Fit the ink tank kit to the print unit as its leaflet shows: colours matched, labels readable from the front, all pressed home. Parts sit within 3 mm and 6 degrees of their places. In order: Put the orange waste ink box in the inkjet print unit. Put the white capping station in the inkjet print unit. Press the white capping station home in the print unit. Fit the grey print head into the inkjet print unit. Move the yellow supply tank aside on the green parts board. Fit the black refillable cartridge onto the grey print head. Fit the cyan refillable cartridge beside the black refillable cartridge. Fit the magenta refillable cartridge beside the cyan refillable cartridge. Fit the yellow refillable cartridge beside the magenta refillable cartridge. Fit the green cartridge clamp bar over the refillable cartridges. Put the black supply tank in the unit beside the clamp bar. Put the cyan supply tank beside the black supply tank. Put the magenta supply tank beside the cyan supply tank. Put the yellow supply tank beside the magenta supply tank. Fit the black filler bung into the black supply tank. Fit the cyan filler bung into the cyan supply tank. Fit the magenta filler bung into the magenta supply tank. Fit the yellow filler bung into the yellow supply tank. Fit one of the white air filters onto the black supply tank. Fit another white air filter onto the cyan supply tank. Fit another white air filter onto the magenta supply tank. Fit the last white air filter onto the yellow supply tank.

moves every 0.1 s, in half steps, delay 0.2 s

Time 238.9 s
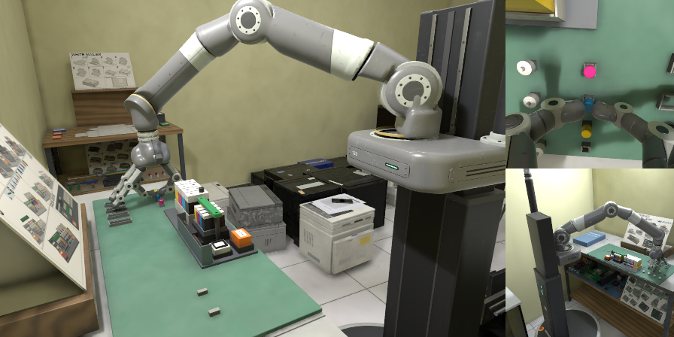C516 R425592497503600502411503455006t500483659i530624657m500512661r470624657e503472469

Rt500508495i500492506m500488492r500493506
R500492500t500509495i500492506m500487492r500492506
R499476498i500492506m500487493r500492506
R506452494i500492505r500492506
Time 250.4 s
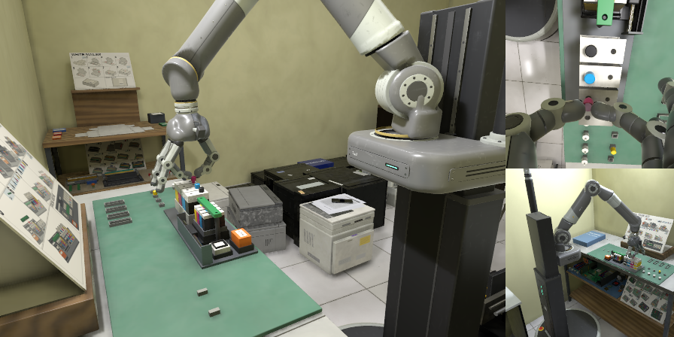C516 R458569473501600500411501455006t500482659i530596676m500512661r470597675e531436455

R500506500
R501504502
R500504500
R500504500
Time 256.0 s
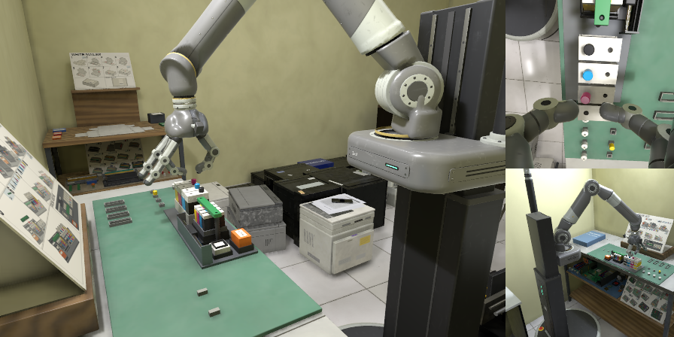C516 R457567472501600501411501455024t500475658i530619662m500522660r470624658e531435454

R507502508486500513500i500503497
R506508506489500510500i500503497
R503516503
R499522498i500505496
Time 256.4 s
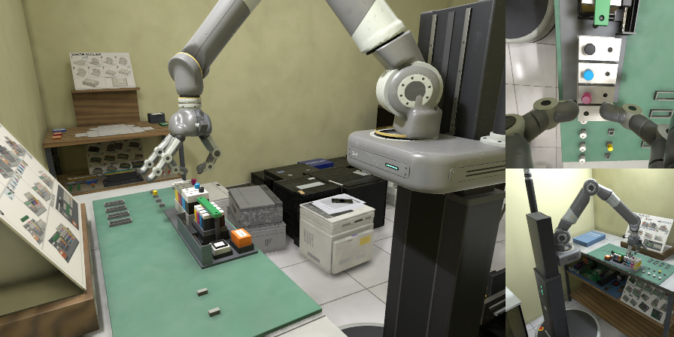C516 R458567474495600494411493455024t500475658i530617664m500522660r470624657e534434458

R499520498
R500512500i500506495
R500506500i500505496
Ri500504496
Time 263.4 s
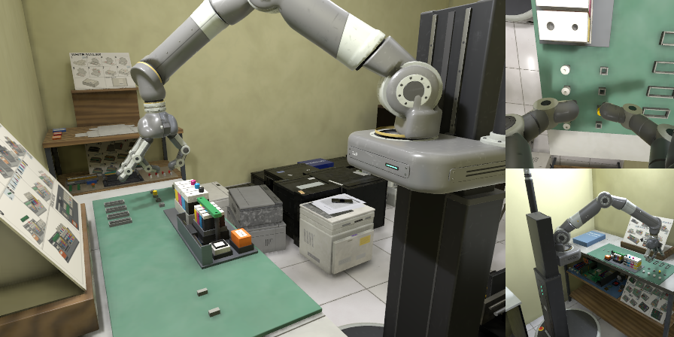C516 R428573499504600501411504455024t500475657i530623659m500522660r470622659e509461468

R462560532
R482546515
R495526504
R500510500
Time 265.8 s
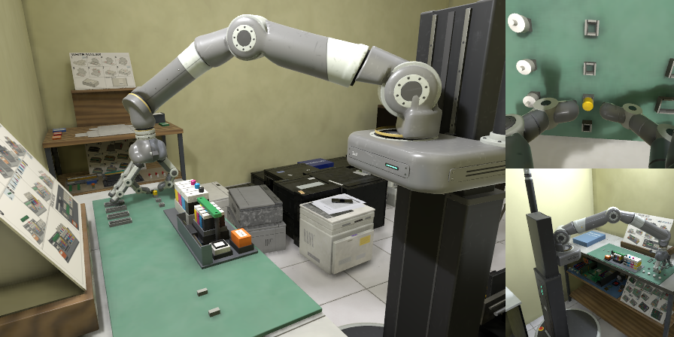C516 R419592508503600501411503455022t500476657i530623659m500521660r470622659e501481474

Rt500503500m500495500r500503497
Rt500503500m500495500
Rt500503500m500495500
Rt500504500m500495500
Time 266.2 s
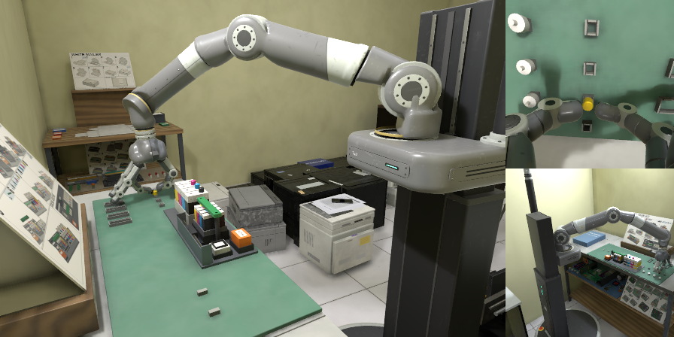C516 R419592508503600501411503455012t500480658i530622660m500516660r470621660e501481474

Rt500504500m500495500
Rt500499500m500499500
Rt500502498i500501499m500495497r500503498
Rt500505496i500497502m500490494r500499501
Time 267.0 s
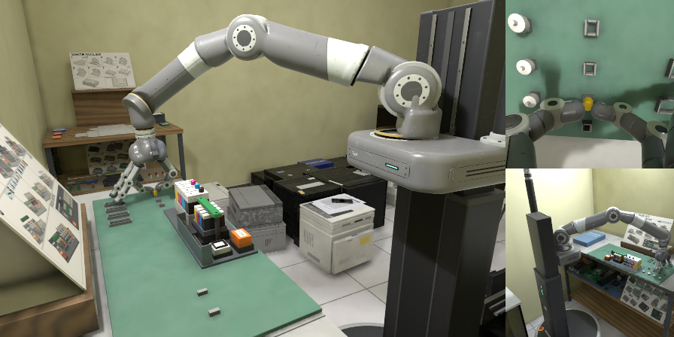C516 R419592507503600501411503455006t500482658i530615665m500511660r470618663e501481474

R525428481i500495503r500492505
R544420463i500493504r500496503
R568426445i500492504r500495503
R585440433
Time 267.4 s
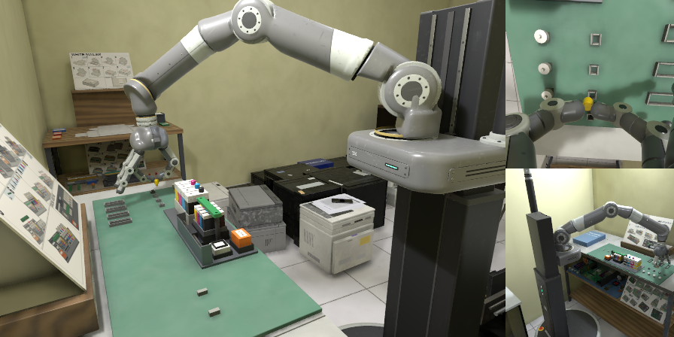C516 R425577503502600502411503455006t500482658i530607670m500511660r470608670e507466470

R593456427i500494503r500499501
R591472426499498498500i500493503r500498501
R583488433
R563502451r500499500
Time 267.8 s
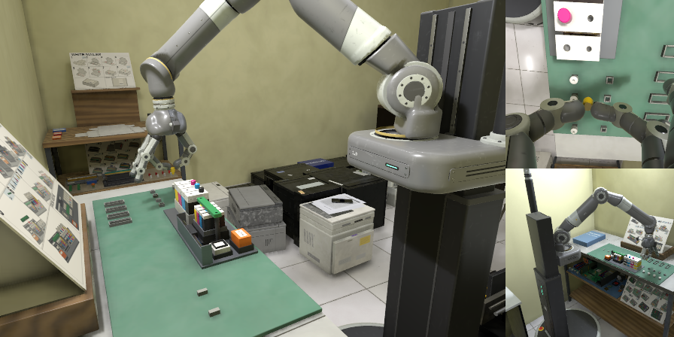C516 R442568490502600502411502455006t500482658i530600674m500511660r470606672e518448463

R536514470r500499500
R515516488r500498501
R505508496r500496502
R502500499499500498500
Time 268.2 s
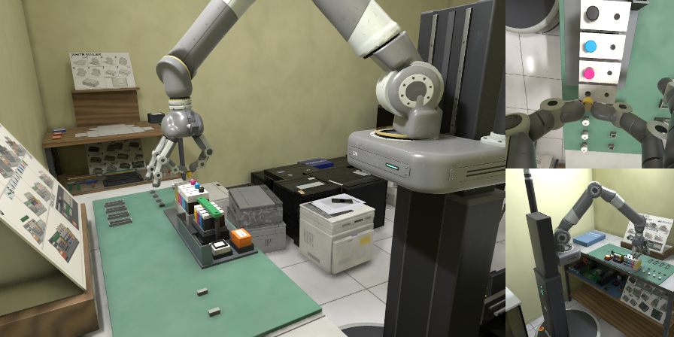C516 R454569481502600502411503454006t500482658i530595676m500511660r470602673e527439458

hold
Rr500497501
R500502500
R497506499r500497501
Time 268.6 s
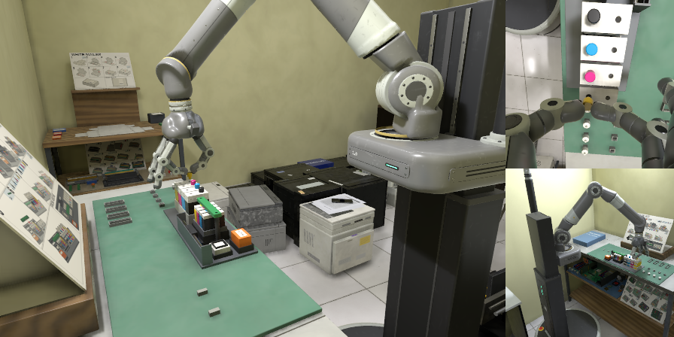C516 R454569480503600502411503454006t500482658i530595676m500511660r470599675e527439458

R497508499501500497500
R500506500
R500506500500500500500
R500506500
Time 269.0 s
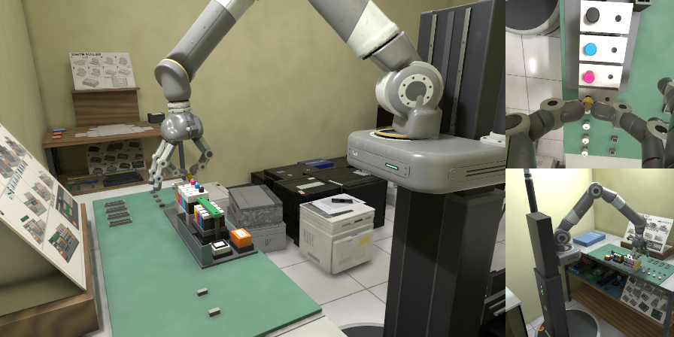C516 R454570480504600502411505454006t500482658i530595676m500511660r470596676e526440458

hold
hold
hold
R499504498t500514492i500501500m500480488r500501500
R497504497t500517490m500476484
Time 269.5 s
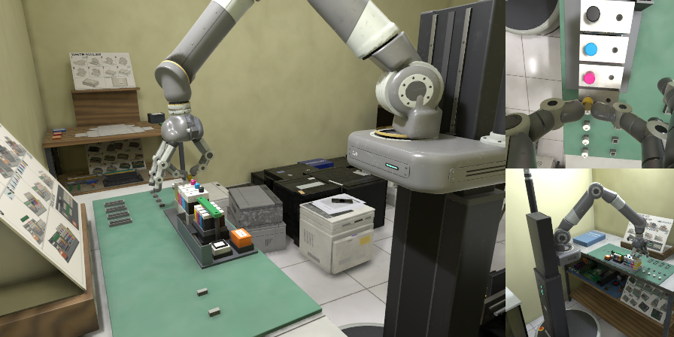C516 R454571481504600502411504454006t500482658i530595676m500511660r470596676e525440458

R497506497t500517489m500475483r500499500
R497510499t500518489i500499500
R497512499
R497514497
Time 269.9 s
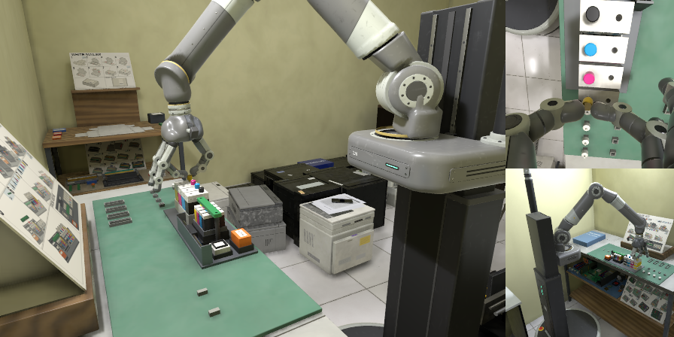C516 R454571480504600502411504454006t500482658i530596676m500511660r470596676e525440458

R497516497
R497518497
R497522497
R497522499
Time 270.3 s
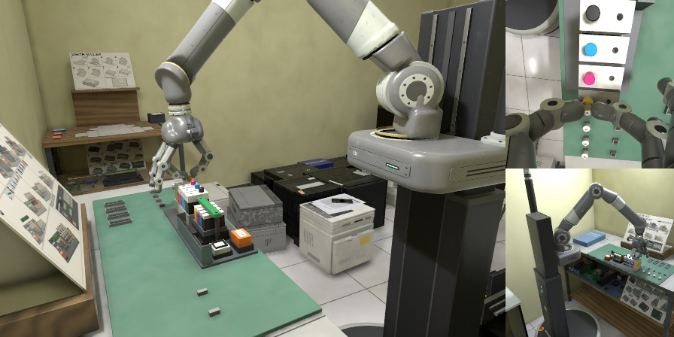C516 R454572481504600502411504454006t500482658i530595676m500511660r470595676e525441458

hold
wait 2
R499512498t500509495m500486492
R499508498t500499500m500499500
R499504498t500498500m500501500
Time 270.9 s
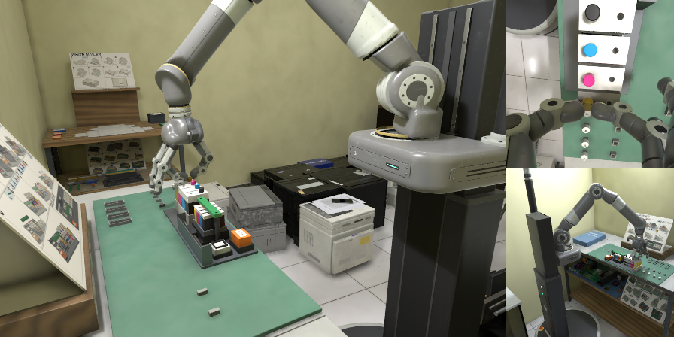C516 R454573480504600502411504454006t500482658i530595676m500511660r470595676e524441458

R499500498t500497500m500503500
R500496500t500496500m500505500
R500492500t500492500i500509496m500510500r500508496
R500482500t500496500i500516491m500509500r500519490
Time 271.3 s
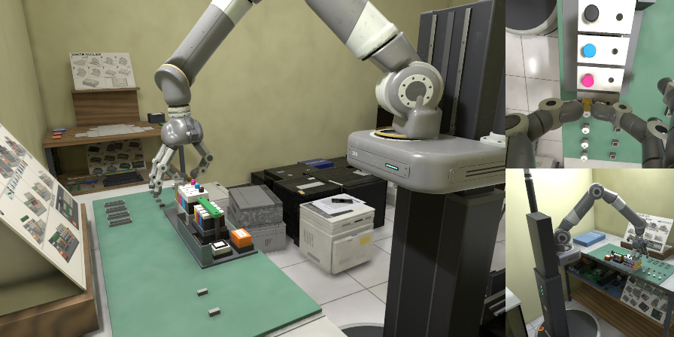C516 R453573480504600502411504454008t500480658i530595676m500512660r470595676e524441458

R500472500i500517490r500520488
R500466500i500516489r500518488
R500470500i500512492r500512491
R500482500i500509494r500508494
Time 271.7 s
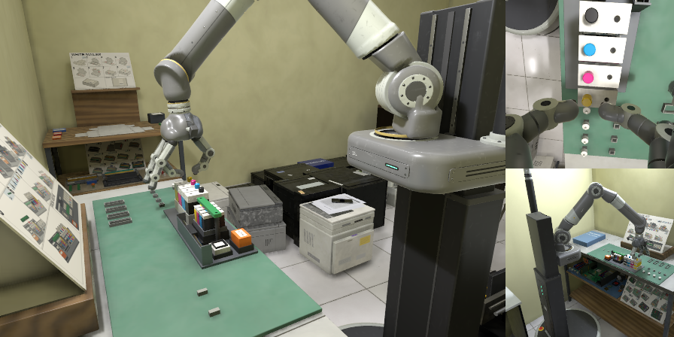C516 R453569480504600502411504454023t500475658i530608669m500521660r470611668e526439458

Ri500507495r500504497
hold
Ri500502498
R500500500r500501499
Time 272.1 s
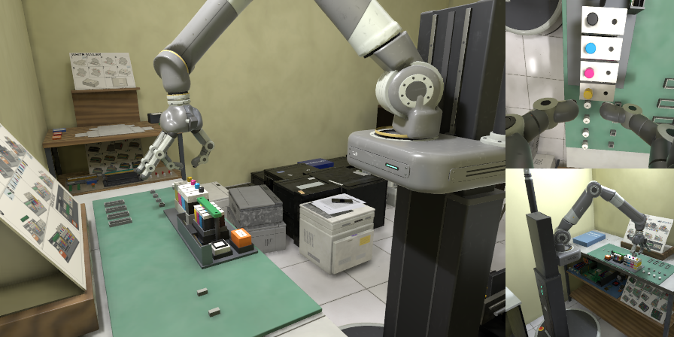C516 R453565480504600502411504454024t500475658i530623658m500522660r470623658e528438457

Rt500493508m500508508
Rt500475518i500503497m500529518
Rt500450520m500546519
Rt500447511m500552510
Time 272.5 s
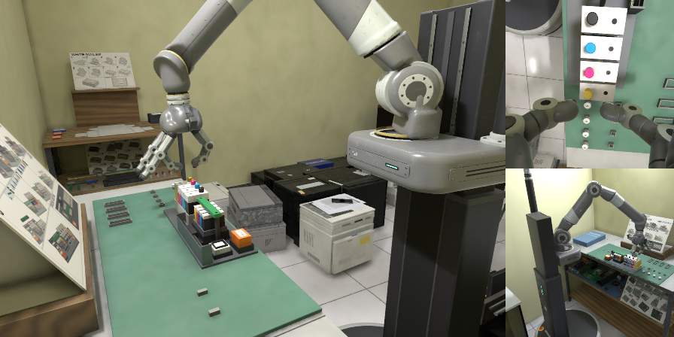C516 R453565480504600502411504454027t500473660i530622659m500524662r470624657e528438457

Rt500457500
Rt500475496m500523497
hold
hold
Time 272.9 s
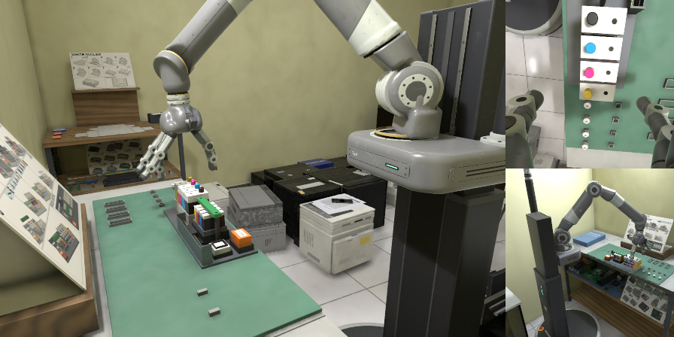C516 R453565480504600502411504454145t500415678i530622659m500583680r470624657e528438457

R500498500t500504499i500502498m500497499
R500496500t500512500m500488500
R499494503500502500500
R499494503t500510499i500503497m500489499
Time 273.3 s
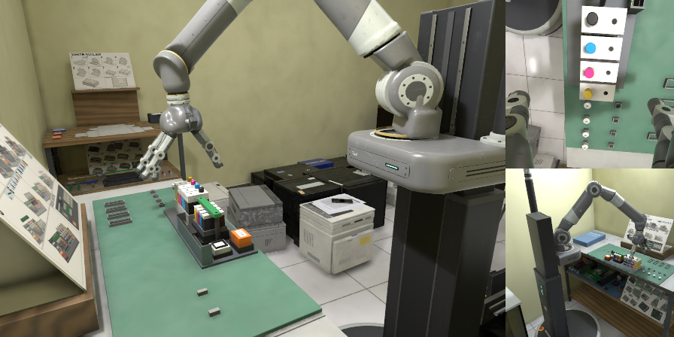C516 R453565480504600502411504454152t500409676i530622659m500589678r470624657e528438457

R499494504501502502500t500508499m500490499
R498496507501504502500t500507500m500489500
R496498508498506501500t500506500m500488500
R496498508498506501500t500507500m500487500
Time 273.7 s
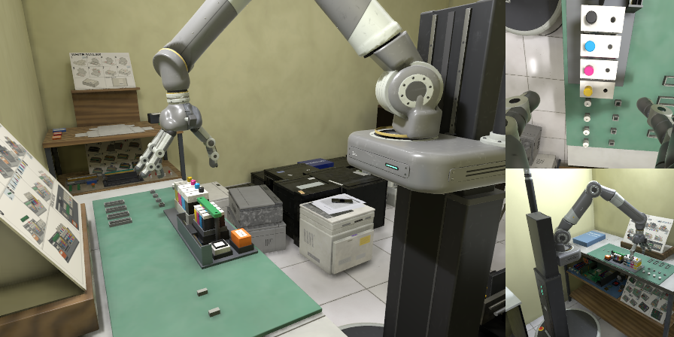C516 R453563481503600502410504456125t500423676i530621660m500571678r470624657e529437457

R497500510499506503500t500507500m500488500
R498500511499506503500t500508499m500488500
R496502512501508502500t500508499m500488500
R494504515501508502500t500509500m500488500
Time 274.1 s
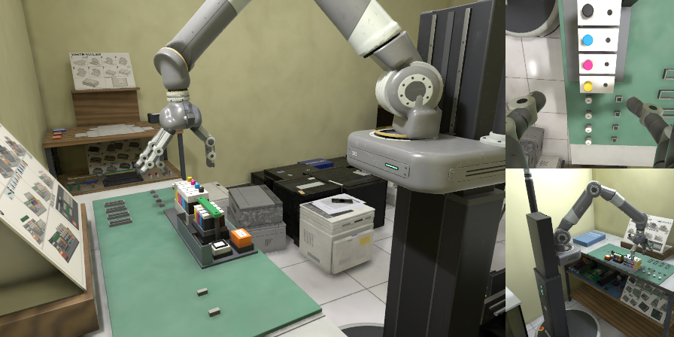C516 R452563483502600501408502460102t500431676i530621660m500557678r470625657e528438458

R494506515499508503500t500509500m500488500
R494506515499510503500t500510500m500488500
R494506515499510503500t500510500m500488500
R494508515499508503500t500510500m500488500
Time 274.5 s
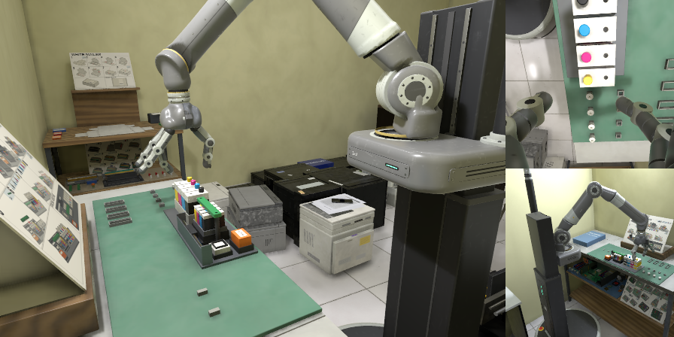C516 R451564486501600500406501466078t500441676i530621660m500542678r470625657e527439460

R494512515499508503500t500512500m500488500
R495514516499510503500t500512500m500495500
R494516515501510502500t500512500m500495500
R496516514501510502500t500512500m500496500
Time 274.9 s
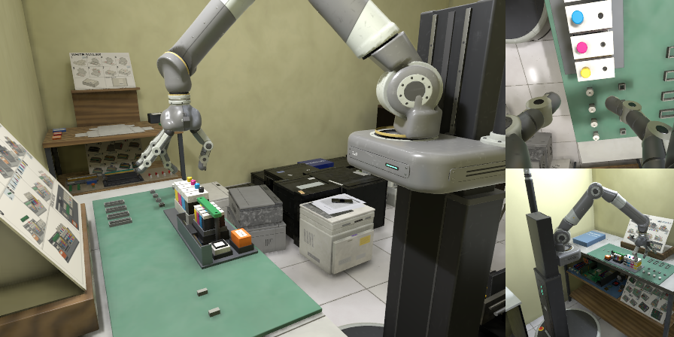C516 R450566489499600499404499473052t500453676i530621660m500528678r470625657e526440461

R496516512499508503500t500512500m500497500
R496518512499508503500t500512500
R495520510499506503500t500503499i500503497m500495498r500499500
R495518510501506502500t500509497i500501499m500483494r500495504
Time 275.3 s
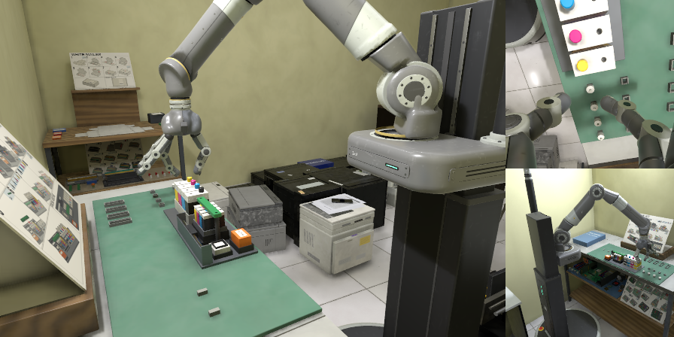C516 R449569492498600499402498479036t500465676i530621660m500524678r470625657e524442463

R497518510501506502500t500502500i500504496m500498500r500501499e490508497
R498518507501504502500t500511497i500502498m500489496r500498502
R498518505501504502500t500500501i500505495m500510503r500503498
R498516505t500500501i500503497
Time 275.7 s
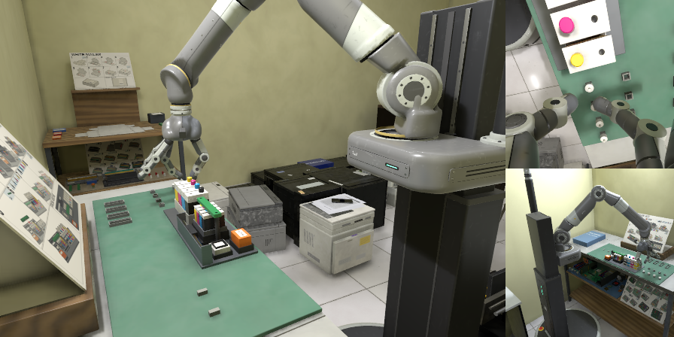C516 R448574494496600499401496484018t500473675i530620661m500514675r470622659e522444463

R499516504501502502500i500503497
R499516503m500504501
R501514502500502500500i500503497
R499512503i500503497
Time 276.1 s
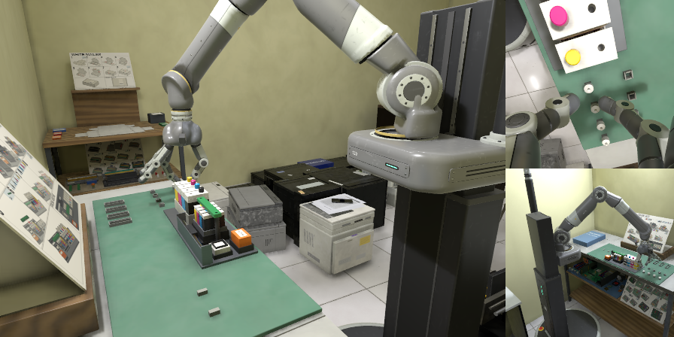C516 R447578496495600500401495486025t500474675i530618663m500522678r470625657e520446464

R499512503
R499512503i500505496
R501510502i500506495
R500508500498502501500i500505496
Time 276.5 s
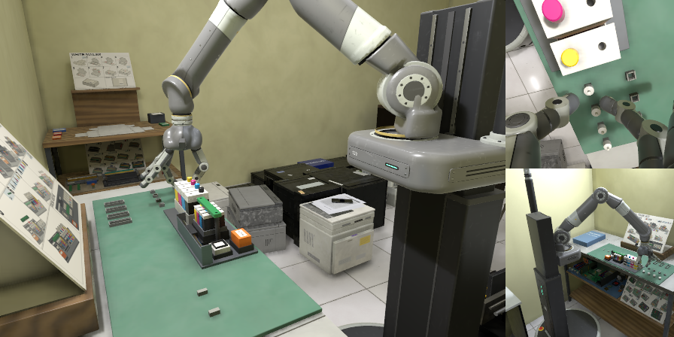C516 R447581496495600500401495487026t500474676i530616665m500523678r470625657e519448464

R500508500i500505496
R501506502i500505496
R500506500i500505496
hold
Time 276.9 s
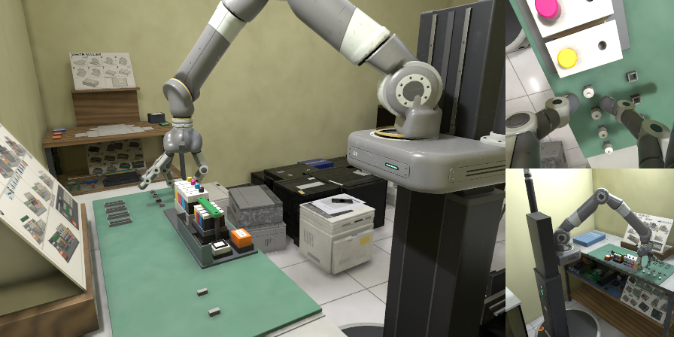C516 R447583496495600499401495488026t500474676i530620661m500523678r470625657e518449465

R500504500
Ri500502498
R502504499
hold
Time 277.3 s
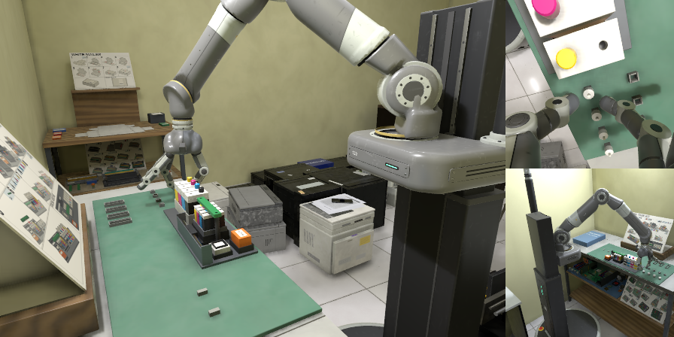C516 R447584496495600499401495488026t500474676i530623659m500523678r470625657e518449466

hold
hold
R498510501
R498520501501500502500
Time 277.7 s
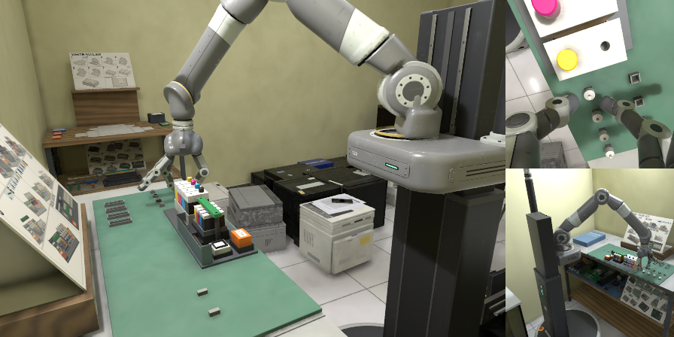C516 R447584496495600499401495488026t500474676i530623659m500523678r470625657e517450466

R500524500
R501522497
R499516498
R500508500
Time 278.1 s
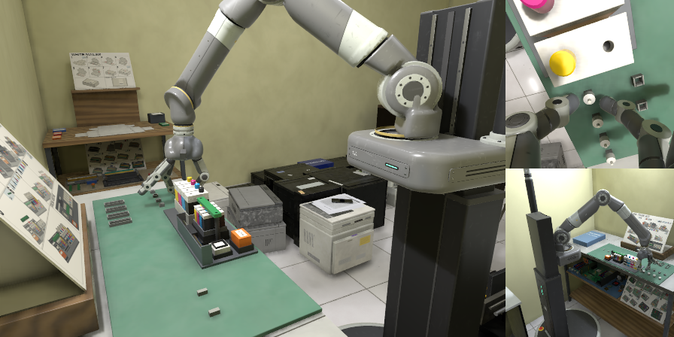C516 R447589496495600499401494488026t500474676i530623659m500523678r470625657e516451466

hold
hold
hold
Rt500503500i500502498m500497500
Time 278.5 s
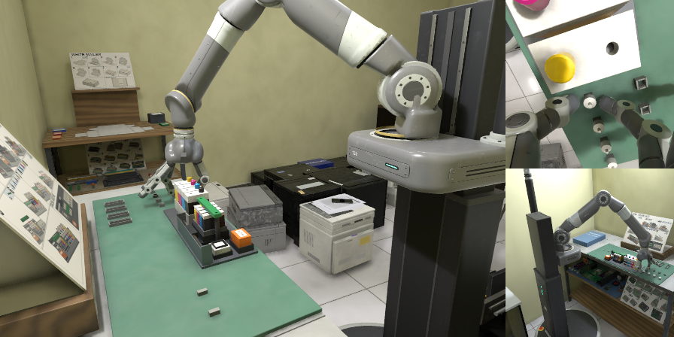C516 R447590496494600499401494488026t500474676i530623659m500523678r470625657e515452467

R500500500t500504500m500496500
Rt500504500m500496500
Rt500504500m500496500
Rt500504500m500496500
Rt500504500m500496500
Rt500504500m500496500
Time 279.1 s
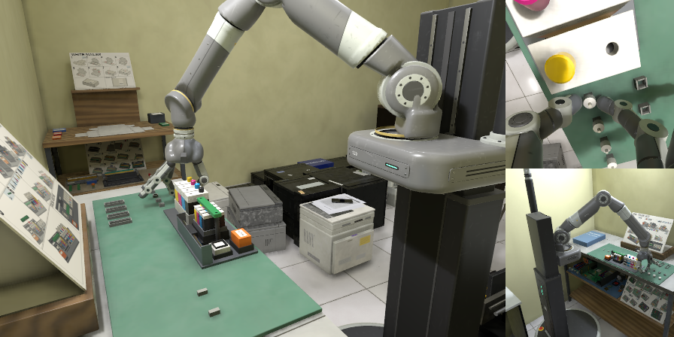C516 R447590496494600499401494488018t500478675i530622659m500519678r470625657e515452467

Rt500501500i500502498m500497499r500499501
Rt500504498i500499501m500492497r500496503
Rt500506497i500495504m500489495r500492507
R500498500i500492506r500493506
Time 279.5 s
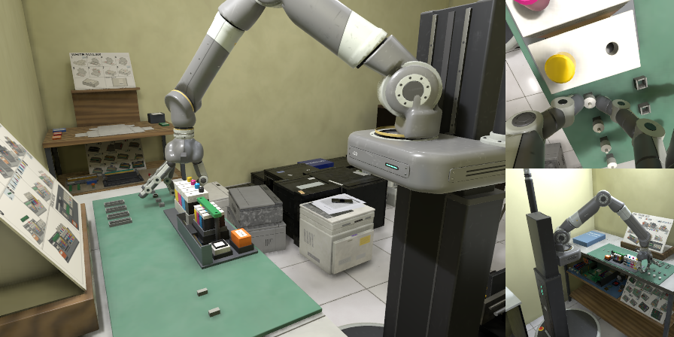C516 R447590496494600499401494488013t500480676i530622659m500517678r470625657e515452467

R500484500t500507498i500491507m500489496r500492506
R500466500i500492506r500492506
R500438500i500492505r500492506
R502416495500502500500i500495503r500492505
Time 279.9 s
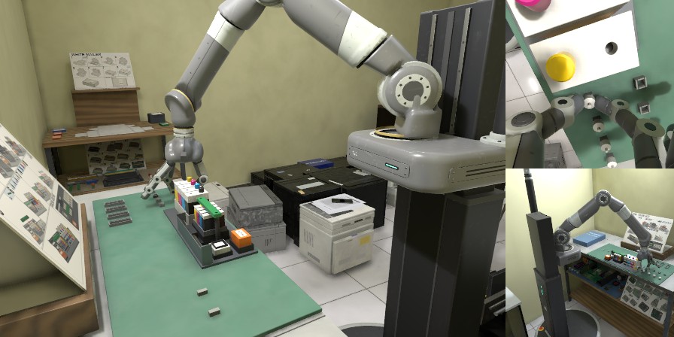C516 R447589496494600499401494488012t500481675i530614666m500516677r470616664e516452466

R508410474499510498500i500496503r500495504
R518416447501518496500i500494503
R524434418501528496500i500496502r500497502
R530452398500536494500i500501499r500498501
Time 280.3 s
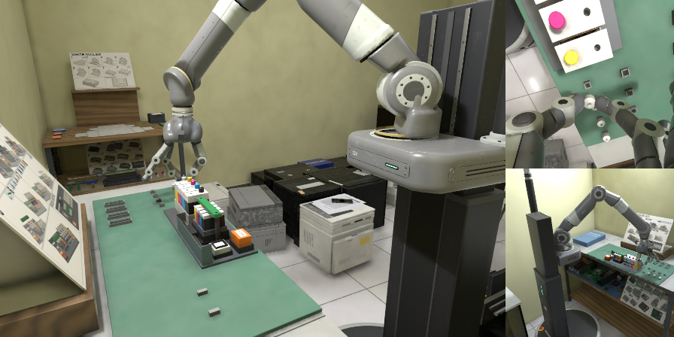C516 R448572494494600499401494491012t500481676i530607671m500516677r470607671e523443462

R533474387500540494500
R533492387498542494500
R530512398498538494500r500498501
R525526419498528494500
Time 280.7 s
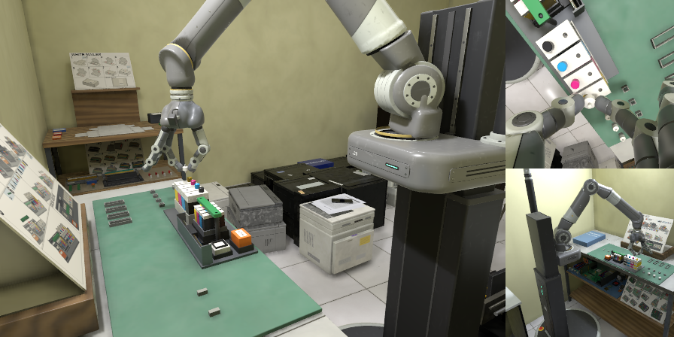C516 R454561473497600501401497517012t500481676i530601675m500516677r470604672e532434449

R515532452499516496500
R506530481r500497501
R502518495498502501500
Rr500497501
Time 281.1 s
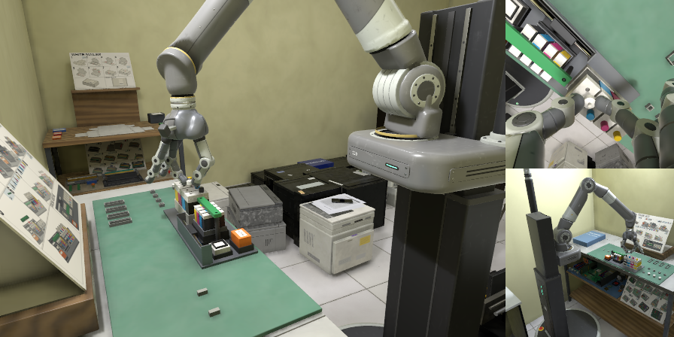C516 R459566456500600500408500538012t500481676i530602674m500516677r470603673e534433440

Rr500496502
hold
Rr500496502
R498502501497500499500
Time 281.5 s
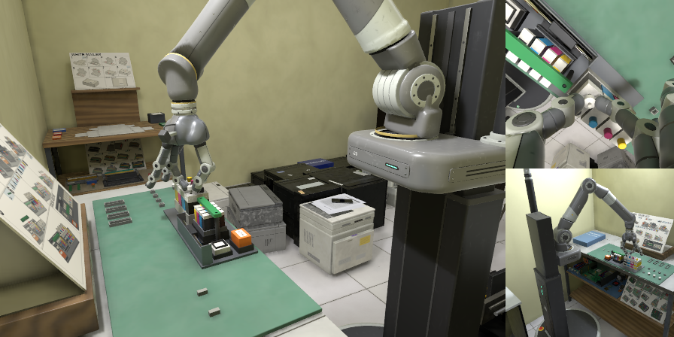C516 R460568455500600500408500539012t500481676i530603674m500516677r470598675e533434440

R498504501
R498506501498500501500
R500504500
R500504500
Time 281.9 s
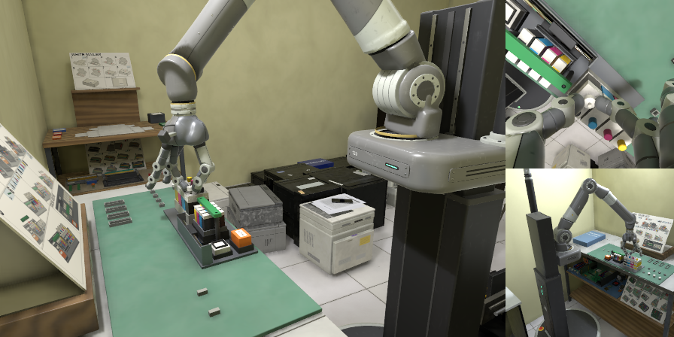C516 R459569455500600498408501539012t500481676i530603674m500516677r470595676e532434440

hold
R500502500
hold
hold
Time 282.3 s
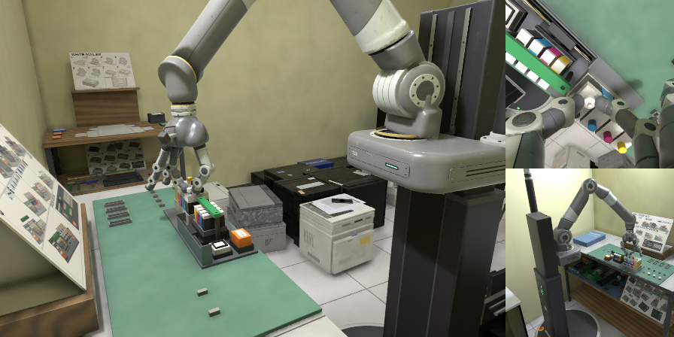C516 R459569455500600498408501539012t500481676i530603674m500516677r470595676e532435441

Rt500505498i500504497m500492497
Rt500502499i500502499m500497499
Rt500499500i500501500m500501500
Rt500498500m500502500
Rt500496500m500503500
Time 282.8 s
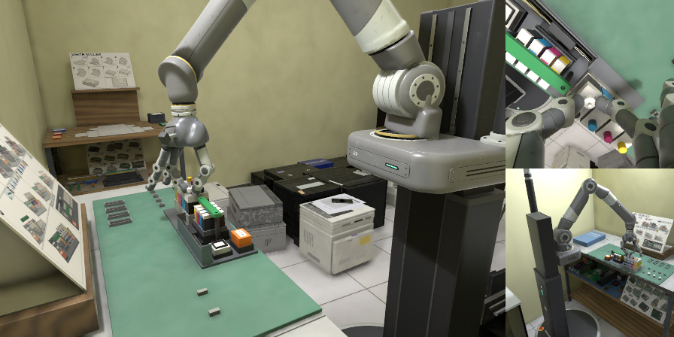C516 R459570455500600498408501539013t500481676i530602674m500517678r470595676e532435441

Ri500499500
Rt500497500i500504498m500502500r500505497
Rt500497500
R500498500
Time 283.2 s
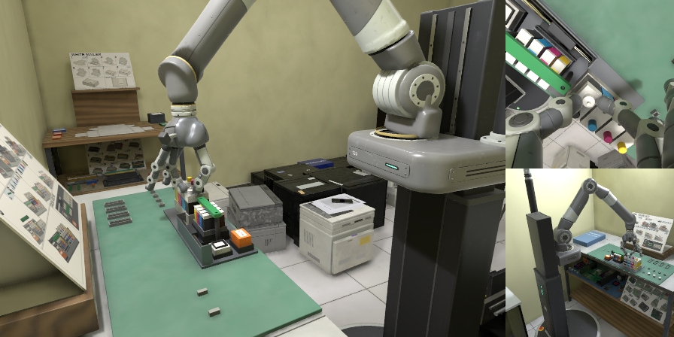C516 R459570455500600498408501539019t500478675i530602674m500520678r470595676e532435441

R500492500
R500484500i500506496m500501500r500509495
R500476500i500511492r500516490
R500472500i500513490m500501500r500518488
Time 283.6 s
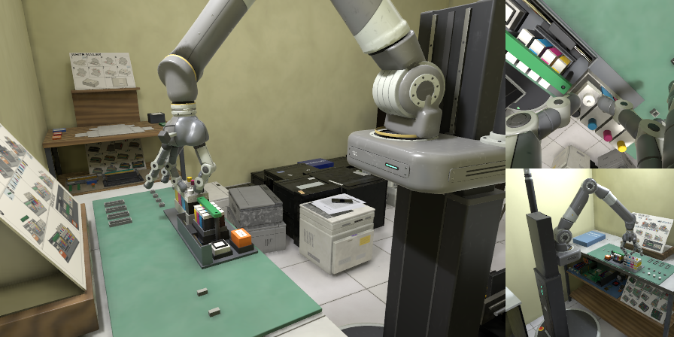C516 R459568455500600498408501539022t500476675i530607671m500521678r470600673e532434441

R500478500i500510492r500515490
R500486500i500509492
R500494500i500507493r500505496
R500498500i500505496
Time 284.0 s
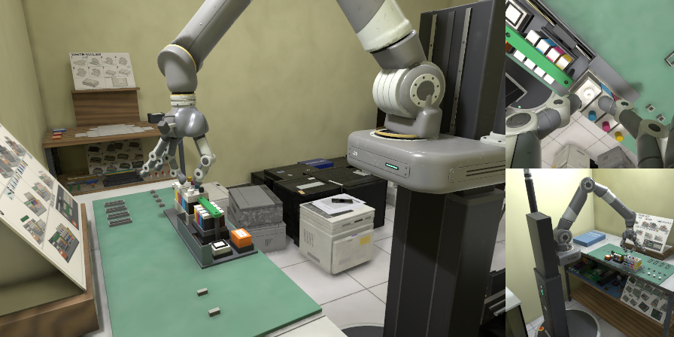C516 R459563455500600498408500539023t500475675i530619662m500521678r470622659e535432441

Ri500505496r500502498
hold
Rt500503500m500496500
R500502500t500504500
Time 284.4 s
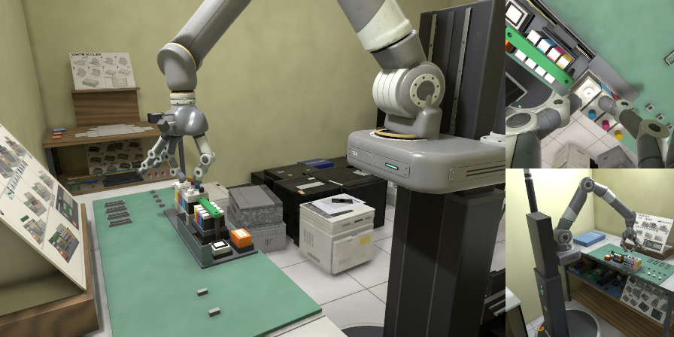C516 R459563455500600498408500539023t500475675i530622659m500522678r470624658e535432441

R500504500i500501499m500495500
R500504500502500499500t500504500m500495500
R500504500t500504500m500495500
R500504500t500504500m500495500
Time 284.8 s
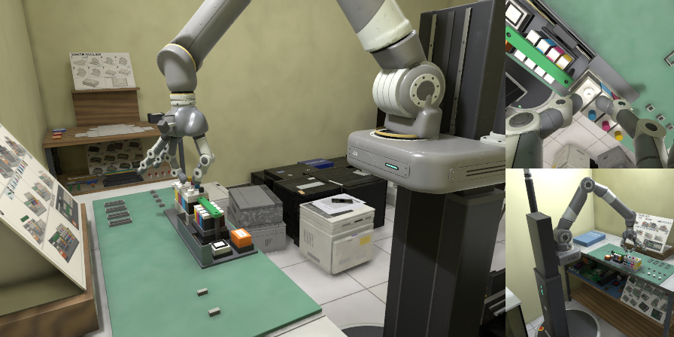C516 R459563455500600499408501539014t500479675i530625657m500516678r470624657e535432440

R500506500t500504500m500495500
Rt500504500m500495500
R500504500503500501500t500504500m500495500
R498504501t500504500m500496500
